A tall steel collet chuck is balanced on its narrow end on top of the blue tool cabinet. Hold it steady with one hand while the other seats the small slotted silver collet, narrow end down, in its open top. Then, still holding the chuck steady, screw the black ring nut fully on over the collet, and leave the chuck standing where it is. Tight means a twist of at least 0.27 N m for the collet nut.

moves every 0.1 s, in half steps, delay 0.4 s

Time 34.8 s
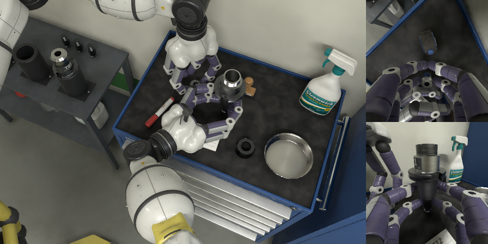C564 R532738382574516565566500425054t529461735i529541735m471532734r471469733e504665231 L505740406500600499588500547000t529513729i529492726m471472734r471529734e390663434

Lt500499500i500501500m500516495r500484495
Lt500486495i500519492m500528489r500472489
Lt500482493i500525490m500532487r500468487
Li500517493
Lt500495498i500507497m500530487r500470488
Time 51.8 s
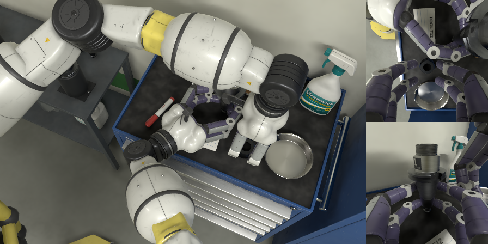C564 R533738382574516565566500425053t529462735i529540734m471531733r471471732e504665231 L549736347495600502541500591054t529539735i529460734m471460734r471540735e443653387

L499540502
L499528502
L499518502t500494500i500506500m500506500r500494500
Lt500488500i500512500m500512500r500488500
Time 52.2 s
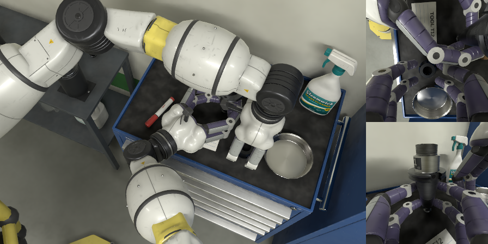C564 R533738382574516565566500425053t530462735i529540734m471531733r471471732e504665231 L548745347495600502541500591054t529539735i529460734m471460734r471540735e443657389

L498502499t500488500i500512500m500512500r500488500
Lt500489500i500512500m500512500r500488500
Lt500496498i500506498m500508497r500492497
Lt500488494i500517492m500521491r500479491
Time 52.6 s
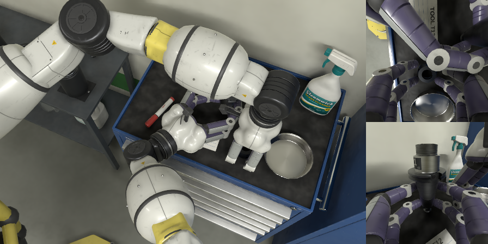C564 R533738382574516565566500425053t530462735i529540734m471531733r471471732e504665231 L548750348495600502541500591043t529534735i529465735m471465735r471535735e443659390

Lt500481490i500528487m500533485r500467485
Lt500486494i500521491m500525490r500474490
L500498500t499490496i500515494m500522492r500477492
L500496500
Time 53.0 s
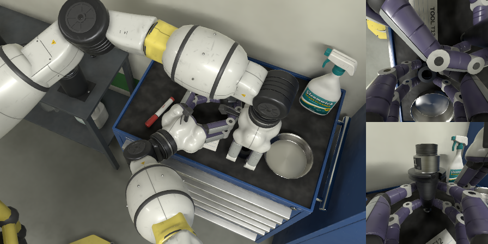C564 R533738382574516565566500425053t529462735i529540734m471531733r471471732e504665231 L548750348495600502541500591029t530527734i529473734m471468735r471532735e443659390

L500494500
L500484500
L501470498
L501446498t499489496i500518493m500525491r500473490
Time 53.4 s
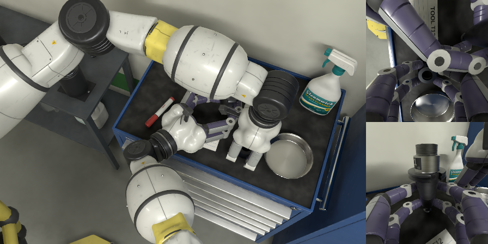C564 R533738382574516565566500425053t530462735i529540734m471531733r471471732e504665231 L548750348495600502541500591022t531523732i529476732m471469734r471532734e443659390

L504424498t499487495i500521492m500528489r500470489e495460482
L504406498t499485494i500524490m500531487r500467487
L505398497
L505396497
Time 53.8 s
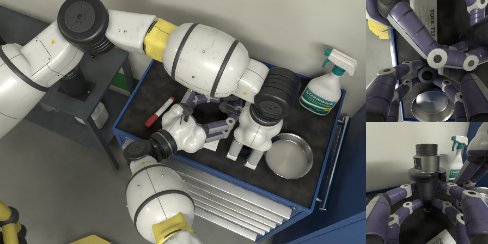C564 R533738382574516565566500425053t530462735i529540734m471531733r471471732e504665231 L548741347495600502541500591022t531523732i529476732m471469734r471532734e443657389

L505394497502496501500
L504392498502482501500
L504394501503464500500
L498398514503452500500
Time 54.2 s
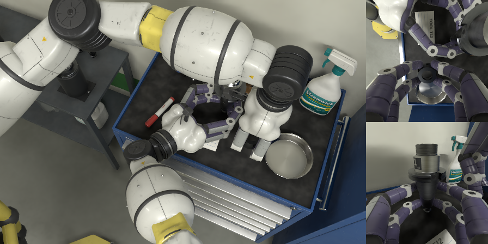C564 R533738382574516565566500425053t530462735i529540734m471531733r471471732e504665231 L550719347495600501540501592021t531523732i529476732m471470734r471532734e442647384

L488406532500446500500
L476430561500442500500
L466458585500442500500
L460484595500444500500
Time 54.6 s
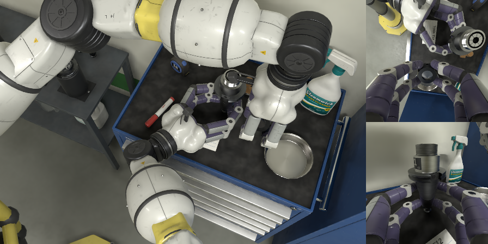C564 R533738382574516565566500425053t529462735i529540734m471531733r471471732e504665231 L550699348495600501518500598021t531523732i529476732m471470734r471532734e442638376

L457498595500446500500e447488560
L459506589502450501500e450492554
L463506582499452502500e457498550
L472514563499462502500
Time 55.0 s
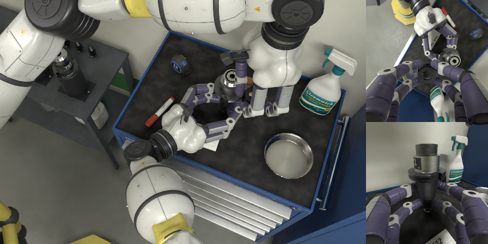C564 R533738382574516565566500425053t529462735i529540734m471531733r471471732e504665231 L543689364496600498473500596021t531523732i529476732m471470734r471532734e434634384

L479520545502472501500
L490520521502484501500
L498516506502492501500
Rt500530489m500471490r500530488 L500508500
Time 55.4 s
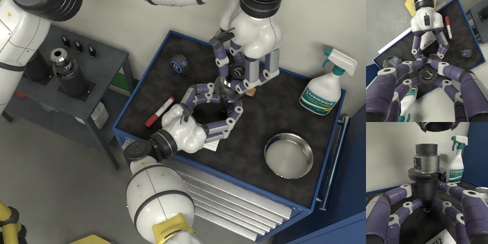C564 R533738382574516565566500425053t530462735i529540734m471531733r471471732e504665231 L535692382496600496441501581021t531523732i529476732m471470734r471532734e424633396

hold
hold
hold
L500502497
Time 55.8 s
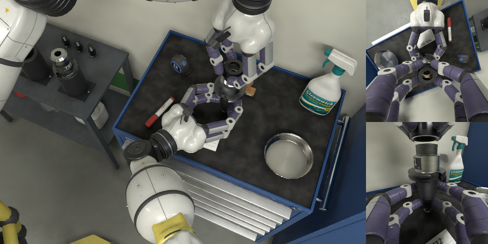C564 R533738382574516565566500425053t530462735i529540734m471531733r471471732e504665231 L534695385496600497434500575021t531523732i529476732m471470734r471532734e422634398

L500506494
L500506494500506500500
L500506497500512500500
L500506500500522500500
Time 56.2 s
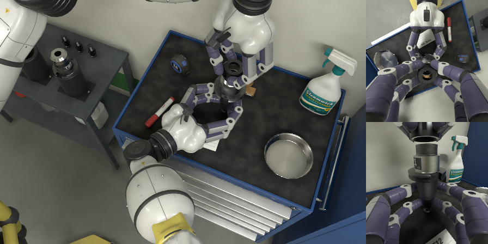C564 R533738382574516565566500425053t530462734i529540734m471531733r471471732e504665231 L534696384496600497434500575021t531523732i529476732m471470734r471532734e422634398

L500506500498530499500
L500506500498532499500
L498506499500534500500
L500504497502534501500
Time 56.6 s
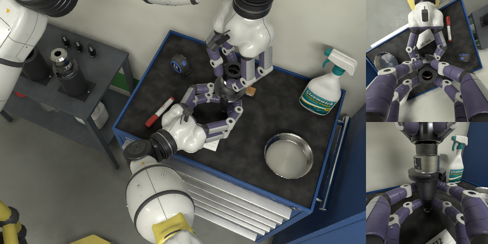C564 R533738382574516565566500425053t530462734i529540734m471531733r471471732e504665231 L534697384496600497444500583021t531523732i529476732m471470734r471532734e423635399

L500504497502536501500
L500506497500532500500
L500508500500530500500
L500508500500528500500
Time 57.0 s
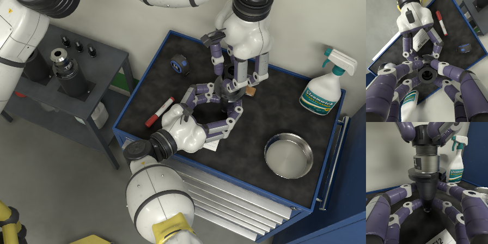C564 R533738382574516565566500425053t530462734i529540734m471531733r471471732e504665231 L534699384495600499469500595021t531523732i529476732m471470734r471532734e423637400

L500508500500522500500
L498508499500518500500
L498504499500514500500
L501506498499512502500
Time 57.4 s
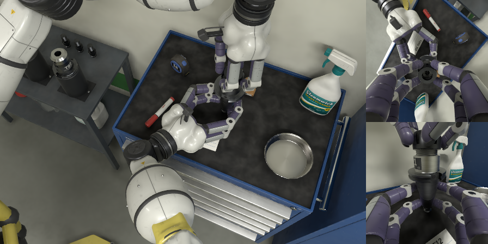C564 R533738382574516565566500425053t530462734i529540734m471531733r471471732e504665231 L534701384495600499489500599021t531523732i529476732m471470734r471532734e424639400

L501506498499514502500
L500506500500526503500
R500500500501500498500 L500506500500542503500
L500506500499566502500e504506501
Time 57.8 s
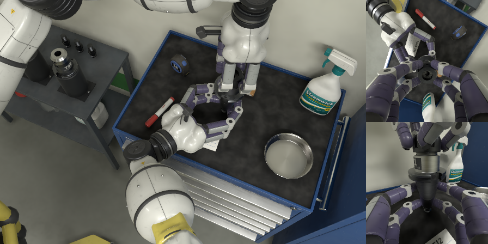C564 R533738382574516565566500425053t530462734i529540734m471531733r471471732e504665231 L534701384496600500502500600021t531523732i529476732m471470733r471532734e423639401

L498506499499588502500
L498504499500598503500
L498504499500600503500
L498506499500600503500
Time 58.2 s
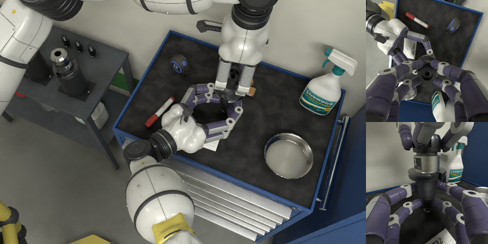C564 R533738382574516565566500425053t530462734i529540734m471531733r471471732e504665231 L534701384496600502542499591021t531523732i529476732m471470733r471532734e423640402

L497504500500600503500e494510510
L497504500500598503500
L497504500500596503500
L497504500502592501500
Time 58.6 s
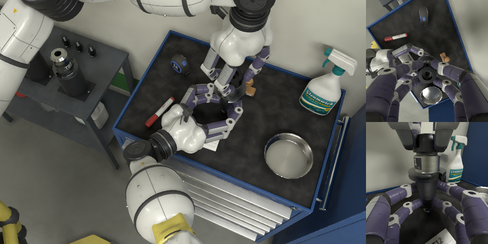C564 R532738382574516565566500425053t530462734i529540734m471531733r471471732e504665231 L534701384499600505589499546021t531523732i529476732m471470733r471532734e423643404

L497504500502592501500
L497504500500592503500e495514512
L499504502500594503500
L499504502502594501500
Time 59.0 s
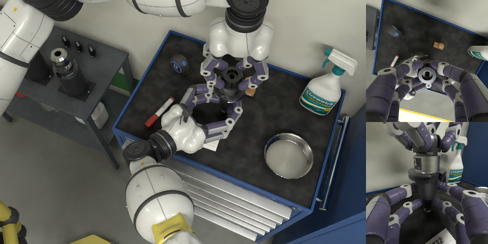C564 R532738382574516565566500425053t530462734i529540734m471531733r471471732e504665231 L534701384502600505596499473021t531523732i529476732m471470733r471532734e421646408

L499504502502594501500
L499504502500594500500e496514510
L500504503499594502500
L499504504502590501500
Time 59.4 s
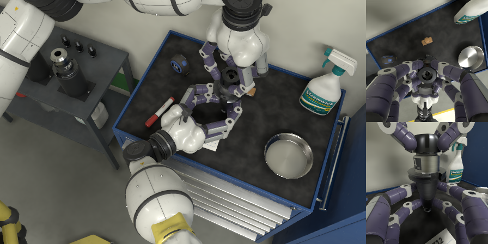C564 R532738382574515565566500425053t530462734i529540734m471531733r471471732e503665232 L534702384505600503547500412021t531523732i529476732m471470733r471532734e420649410

L500502503502588501500
L499502502500588500500
L500502503500590500500e504510501
L500502503500588500500
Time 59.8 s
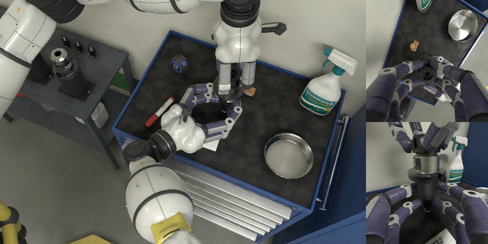C564 R532738382574515565566499425053t529462734i529540734m471531733r471471732e503665232 L534702384505600499485500401021t531523732i529476732m471470733r471532734e420652412

L500502500500586500500
L500502500500566500500
L502504501500542500500t498486494m500530488
L502504501500520500500t498493497i500514495m500521493r500477492
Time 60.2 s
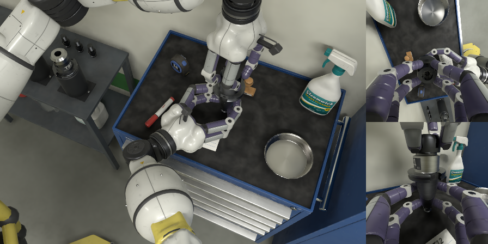C564 R532738383574516565566499425053t529462734i529540734m471531733r471471732e503665232 L534702384503600496426500433021t531523732i529476732m471470733r471532734e422655411

L499504502500506500500t498507500i500497500m500503498r500494497
Lt498517503i500485503m500491501r500507500
Lt498518503i500482503m500489501r500509500
L500502503t499515502i500483502m500489501r500510501
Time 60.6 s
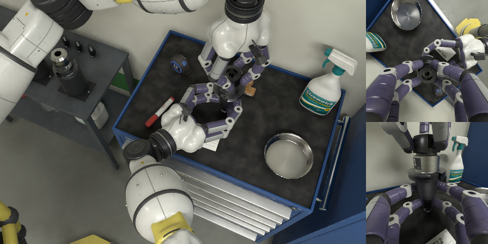C564 R532738383574516565566499425053t529462734i529540734m471531733r471471732e503665232 L534702384502600495406500465021t531523732i529476732m471470733r471532734e424656410

Lt500504501i500492501m500495501r500505501
L501498498498498499500t500499500i500499500m500499500r500501500
L500500500500484500500m500501500r500499500
L499500502500466500500i500503500e492486501
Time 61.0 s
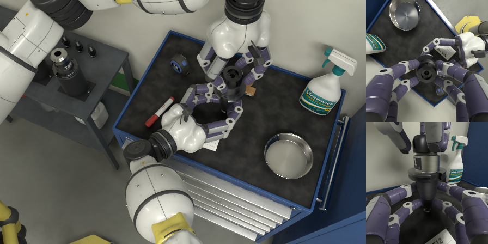C564 R533738382574516565566500425053t530462734i529540734m471531733r471471732e504665231 L534702384502600495406500465057t529542735i529459734m471460734r471540734e424657411

L498500499502440501500m500501500e481454494
L498498499502420501500e480450493
L498494499503408500500
L497498500500408500500
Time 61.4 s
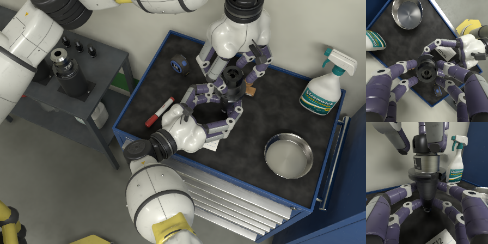C564 R533738382574516565566500425053t530462734i529540734m471531733r471471732e504665231 L534702384502600495412500453057t529541735i529458735m471458734r471541734e423656411

L500498500500406500500e493482496
L500498500500408500500
L500496497499406502500
L498498499499406502500e499482489
